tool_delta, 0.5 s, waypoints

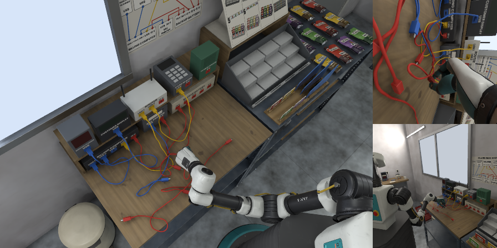R 63 1087 481, 30 71 64, -91 1 42, 1, tips 15 36 125, 17 59 127, 7 45 63, -10 43 56, -22 41 51. Base. Camera 1967, 4 86 51, 100 -5 0

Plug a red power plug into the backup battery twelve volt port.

R475499477491503493499t502513495i502484495m500500500r500500500l501499500 B500500500
